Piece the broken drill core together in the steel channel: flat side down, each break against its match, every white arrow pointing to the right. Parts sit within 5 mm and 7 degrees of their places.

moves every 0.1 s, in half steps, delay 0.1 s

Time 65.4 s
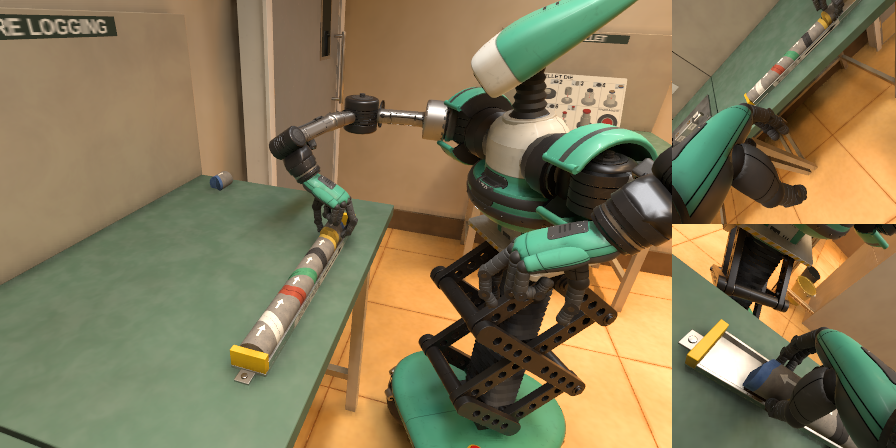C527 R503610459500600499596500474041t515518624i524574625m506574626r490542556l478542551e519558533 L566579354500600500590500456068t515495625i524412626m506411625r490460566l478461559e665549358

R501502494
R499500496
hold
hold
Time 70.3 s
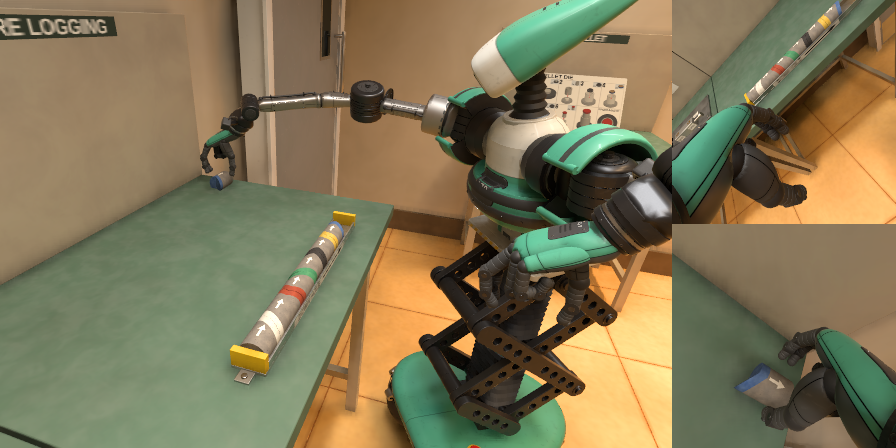C527 R416609542500600501404500528059t515510624i524584625m507583625r490540566l478539560e523554546 L566579354500600500590500456068t515495625i524412626m506411625r490460566l478461559e665550358

R501524502t500504500i500495500m500495500
R501514502t500504500i500495500m500495500
R500506500t500504500i500495500m500495500
R502502499t500504500i500495500m500495500
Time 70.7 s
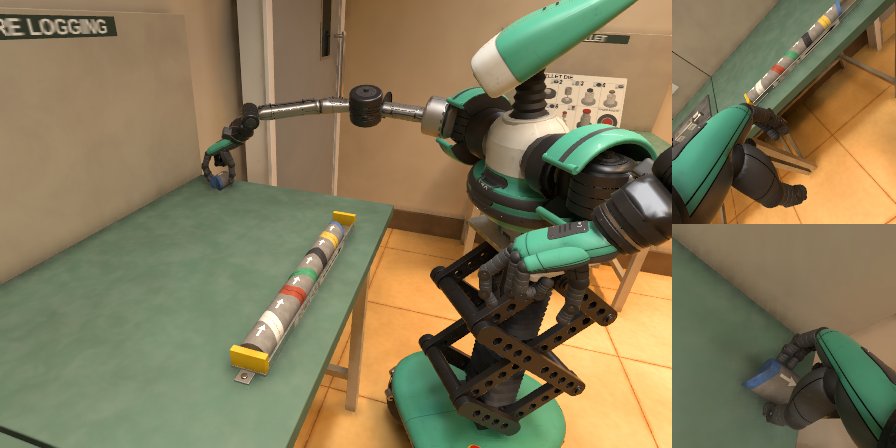C527 R416613543500600501404500527049t516514624i524578625m507578625r490540566l478539560e523555546 L566579354500600500590500456068t515495625i524412626m506411625r490460566l478461559e665550358

Rt499504500i500495500m500496500
Rt499504500i499500500m500501500
Rt500509499i499496499m500496499r500500499l500500499
R500500500t502520496i499490498m499491497r500500497l501500497
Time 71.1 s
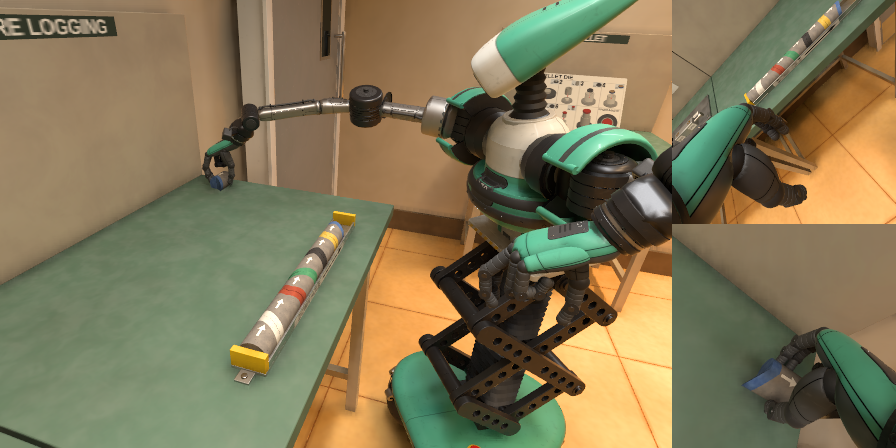C527 R416613542500600501404500527044t515517625i524575625m507576625r490540565l478539559e523555547 L566579354500600500590500456068t515495625i524412626m506411625r490460566l478461559e665550358

Rt503528493i499485497m499486496
Rr500500497l501501497
Rt502529492i498484497m500485496r500500497l501501497
hold
R500498500r500500497l500500498
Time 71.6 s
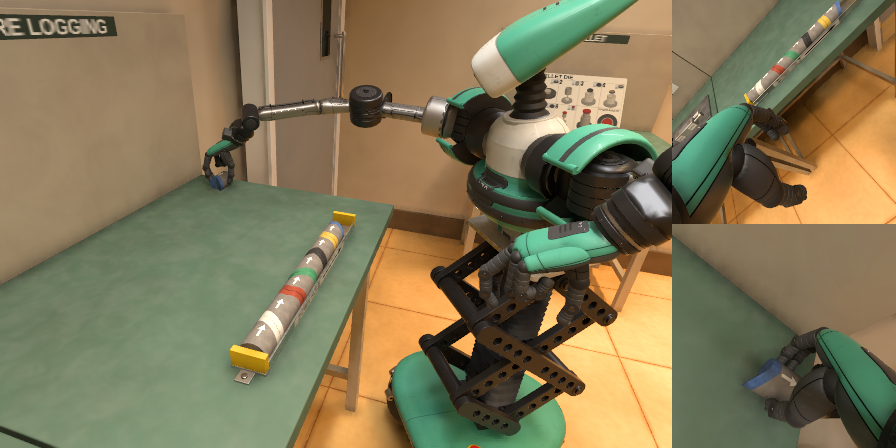C527 R416613542500600501404500527041t515518624i524574625m507574625r491540561l479540555e523555546 L566579354500600500590500456068t515495625i524412626m506411625r490460566l478461559e665550358

R500482500m499486496r500500497l500500498
R500460500
R500432500498500501500r499501498l500501498
R503418498
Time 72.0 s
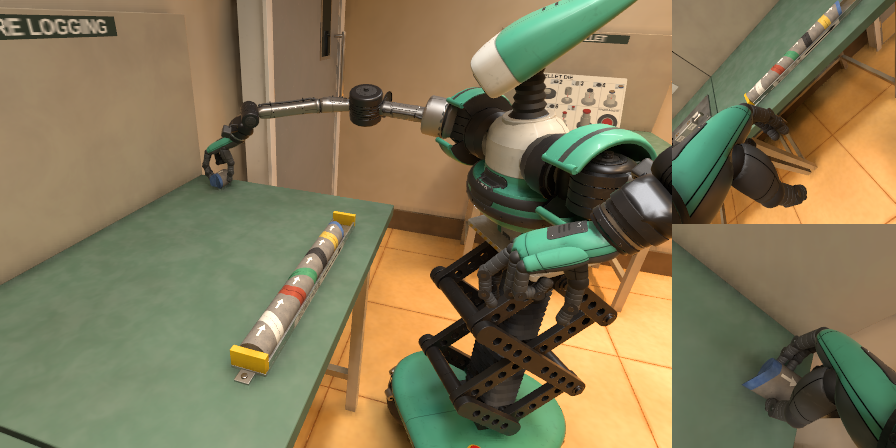C527 R416608543500600501404500527041t515518624i523574625m506574625r491540558l479540553e524553547 L566579354500600500590500456068t515495625i524412626m506411625r490460566l478461559e665550358

R514428492e510462513
R528450480r500501499l500501499e517458528
R553474463e531460552
R578492443
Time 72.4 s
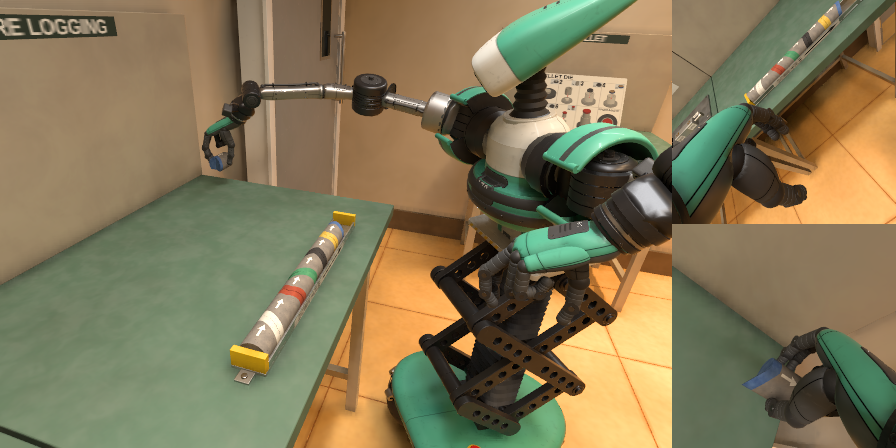C527 R419596540499600500404499527041t515518624i523574625m506574625r490541557l478541552e528545553 L566579354500600500590500456068t515495625i524412626m506411625r490460566l478461559e665550358

R598496430499500498500r500501499
R607498422
R607498420
R607496420499502498500e527486527
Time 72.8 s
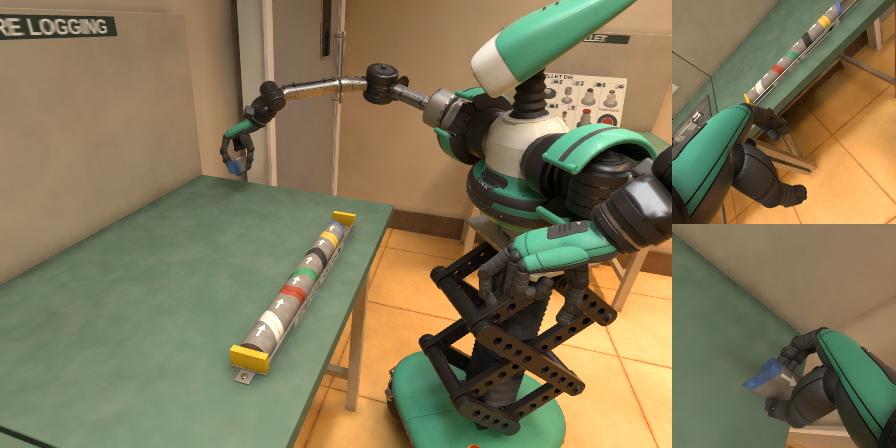C527 R439595525499600500404499527041t515518624i523574625m506574625r490542556l478542551e537541565 L566579354500600500590500456068t515495625i524412626m506411625r490460566l478461559e665549358

R606498421e521488519
R606498421e513490510
R607496420500500497500e506488501
R609498421e499486493
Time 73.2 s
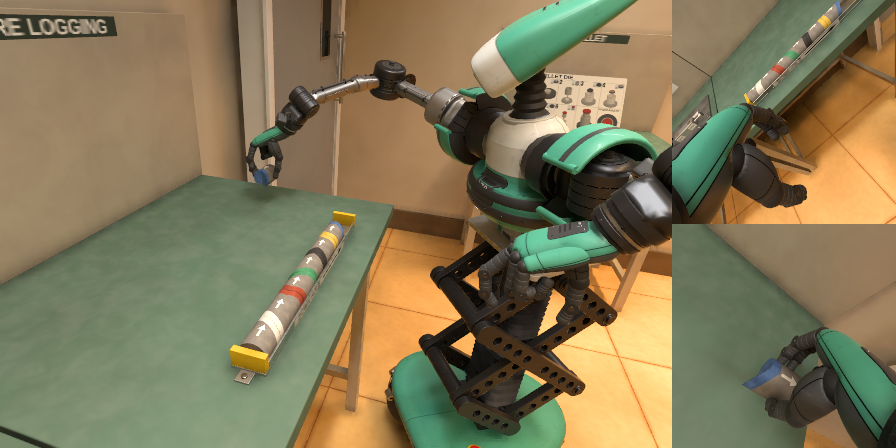C527 R461595509499600500404499528041t515518624i523574625m506574625r490542556l478542551e540539568 L566579354500600500590500456068t515495625i524412626m506411625r490460566l478461559e665550358

R607498420e495478484
R607502420e488476476
R607506420e481478467
R604510419e475476456
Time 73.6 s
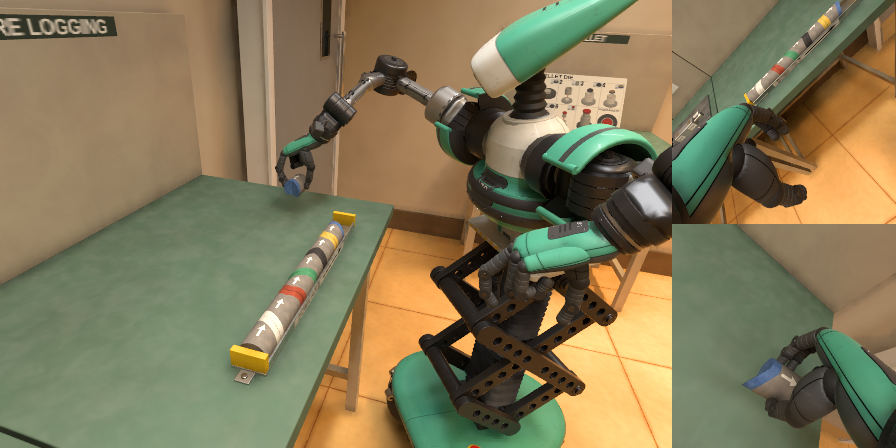C527 R483596493499600500404499528041t515518624i523574625m506574625r490542556l478542551e538535564 L566579354500600500590500456068t515495625i524412626m506411625r490460566l478461559e665549358

R600514423e471476444
R592514429e470478437
R570510447e476486447
R547506465499502498500e484490461
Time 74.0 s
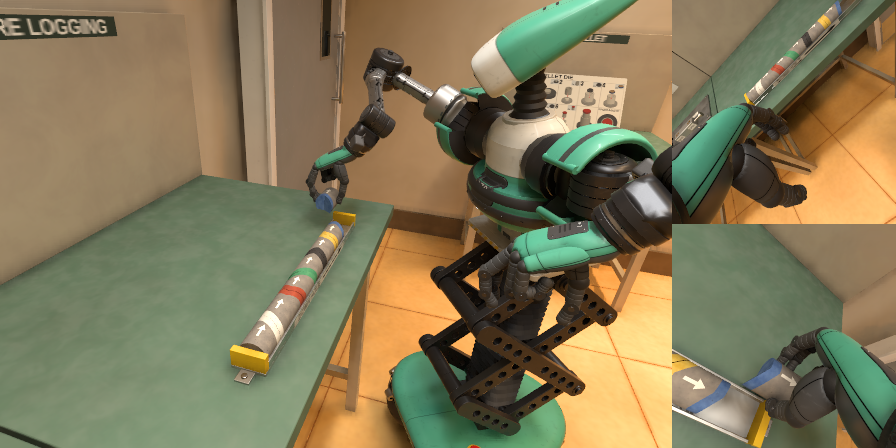C527 R503599478499600500404499528041t515518624i523574625m506574625r490542556l478542551e533530552 L566579354500600500590500456068t515495625i524412626m506411625r490460566l478461559e665549358

R522502485
R506500495
hold
hold
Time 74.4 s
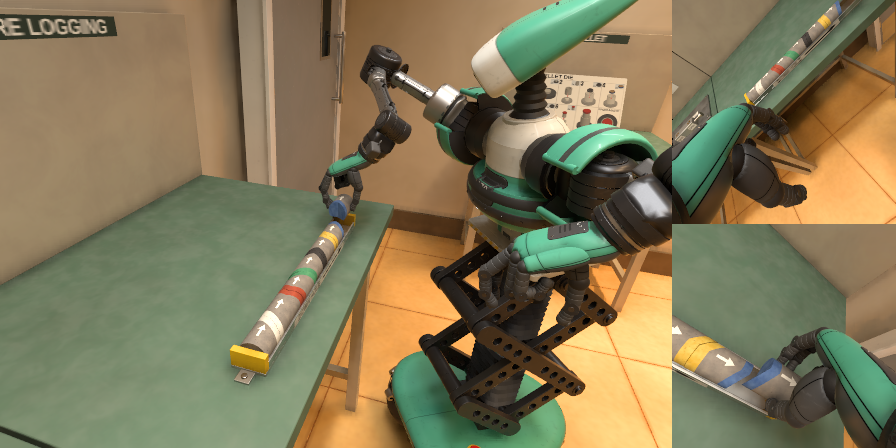C527 R507600475500600500404500529041t515518624i523574625m506574625r490542556l478542551e532530550 L566579354500600500590500456068t515495625i524412626m506411625r490460566l478461559e665549358

R500500497502496499500
R501502494
R499506496500496500500
R499510498500498500500
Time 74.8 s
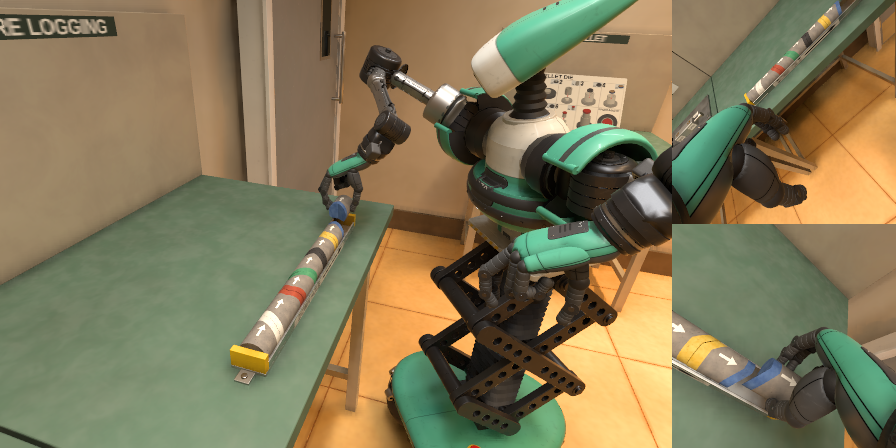C527 R507601474500600500404500527041t515518624i523574625m506574625r490542556l478542551e531530549 L566579354500600500590500456068t515495625i524412626m506411625r490460566l478461559e665549358

R500510500
R500508497
R499504496
R500504497
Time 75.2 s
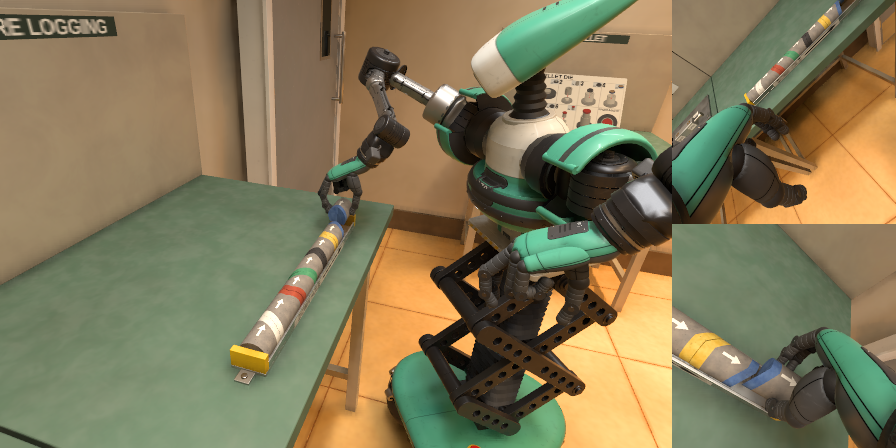C527 R507603473500600501404500527041t515518624i523574625m506574625r490542556l478542551e530531549 L566579354500600500590500456068t515495625i524412626m506411625r490460566l478461559e665549358

R500508497
R502514499
R500520500
R501522502
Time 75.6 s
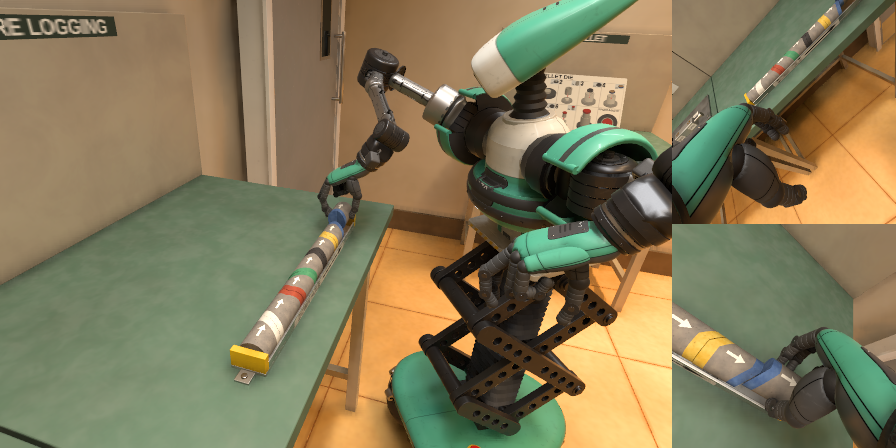C527 R507606473500600501404500527041t515518624i523574625m506574625r490542556l478542551e529532548 L566579354500600500590500456068t515495625i524412626m506411625r490460566l478461559e665549358

R501520502
R500516500
R499510498
R500506497
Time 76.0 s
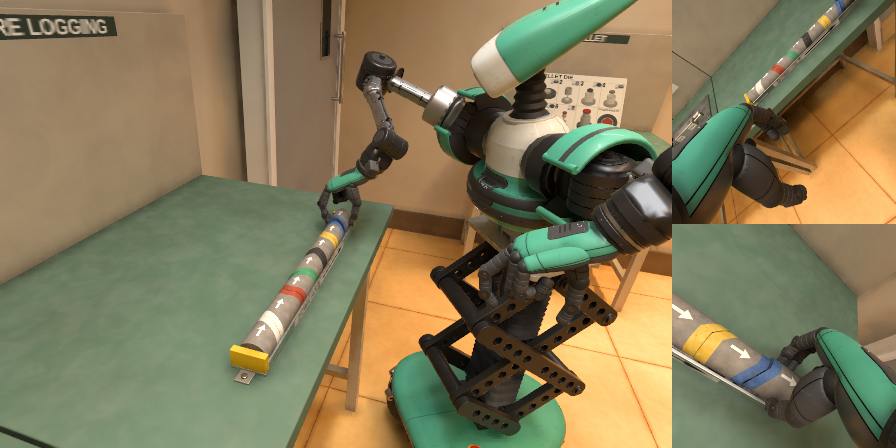C527 R507610473500600500404500527041t515518624i523574625m506574625r490542556l478542551e528534547 L566579354500600500590500456068t515495625i524412626m506411625r490460566l478461559e665549358

R502502499t501528493i499485497r500501500
hold
hold
R500502500t501515497i500492498m500492498
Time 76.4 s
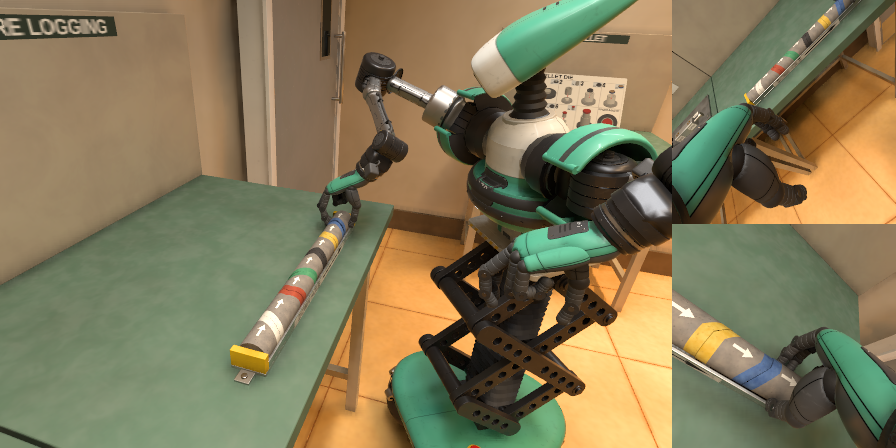C527 R507610473500600500404500527041t515518624i523575626m506574625r490543556l478542551e528534547 L566579354500600500590500456068t515495625i524412626m506411625r490460566l478461559e665549358

Rt501500500i499500500m500499500r500499500
Rt500499500i500501500m500501500
Rt500499500i500502500m500502500
R500502500t500499500i500503500m500503500
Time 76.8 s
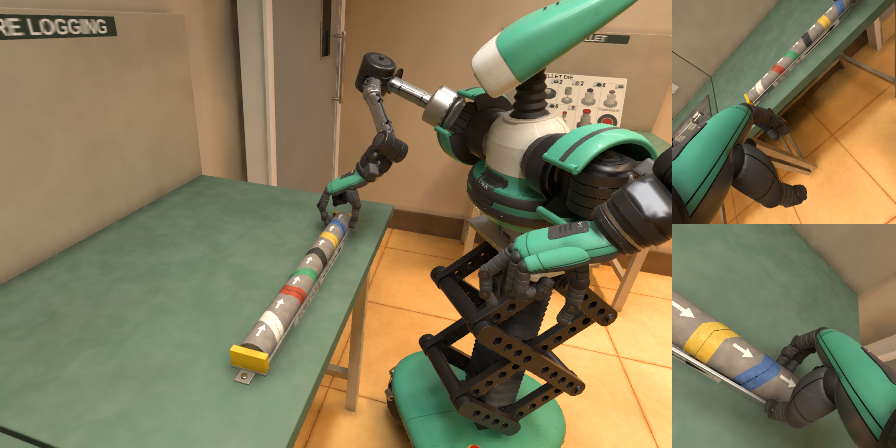C527 R507610473500600501404500527045t515516624i524576625m506575625r490542556l478542551e528534546 L566579354500600500590500456068t515495625i524412626m506411625r490460566l478461559e665549358

Rt500498500i500503500m500504500
Rt500493500i500507500m500510501r500500503l500500502
Rt500495500m500511501r500499504l500499503
Rt500497500i500503500m500511501r500497505
R500496500t500499500i500502500m500502500r500499506l501498505
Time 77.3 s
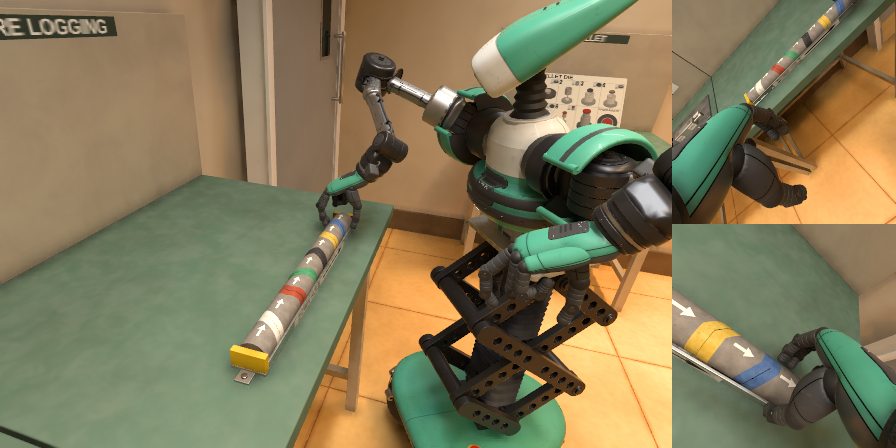C527 R507611473500600501404500527058t515511625i524583625m506585625r490541559l478541553e528534546 L566579354500600500590500456068t515495625i524412626m506411625r490460566l478461559e665549358

R500478500t500494500i500507500m500504500l500499503e508482504
R500454500498500501500t500488500i500512500m500508500r500501503l500500503
R501430502t500487500i500512500m500510500r500500502l500500502
R498414504l501499502
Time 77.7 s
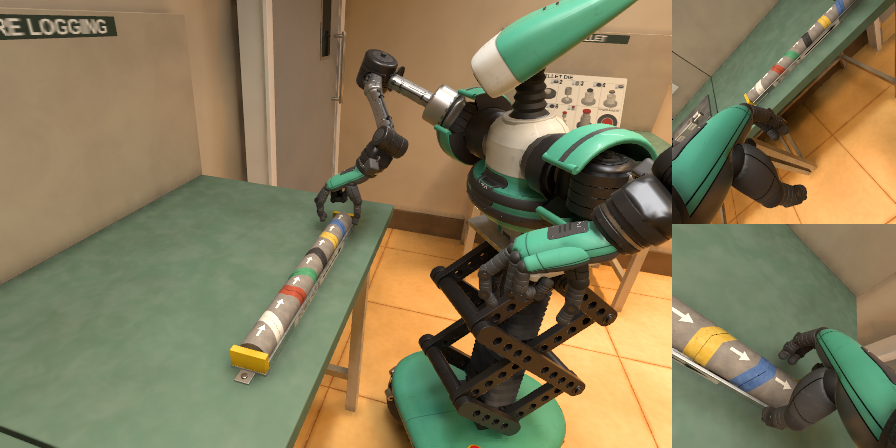C527 R507605473500600500404500527074t515503625i524592626m506592626r490540565l478540557e531530548 L566579354500600500590500456068t515495625i524412626m506411625r490460566l478461559e665549358

R486404514l500500501
R468406531l500500501e535478541
R447426552l500500501
R432448569
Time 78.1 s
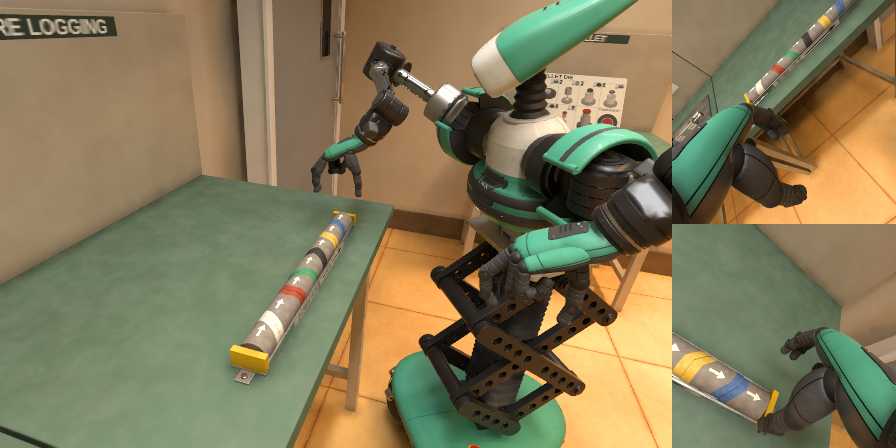C527 R503586477500600500404500527085t515496625i524596626m506596625r490540566l478539559e537527557 L566579354500600500590500456068t515495625i524412626m506411625r490460566l478461559e665549358

R426474577
R429490572
R447500555
R466500535
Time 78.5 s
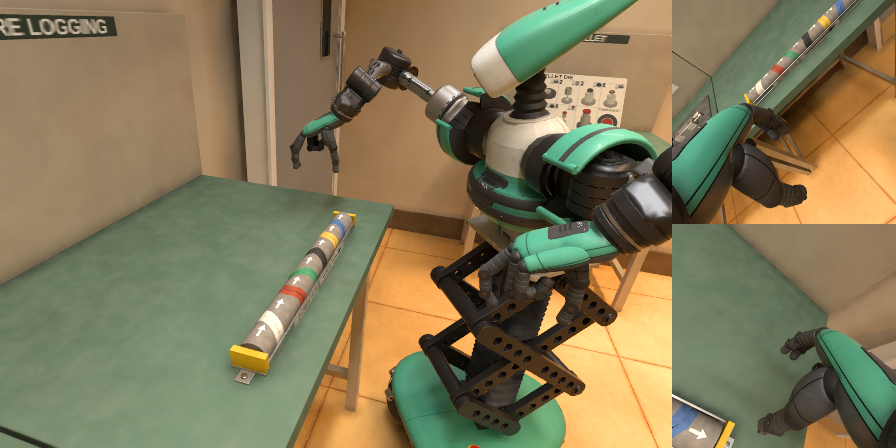C527 R488580492500600500404500527085t515496625i524596626m506597625r490540566l479539560e542533567 L566579354500600500590500456068t515495625i524412626m506411625r490460566l478461559e665550358

R484500515e507500509
hold
hold
hold
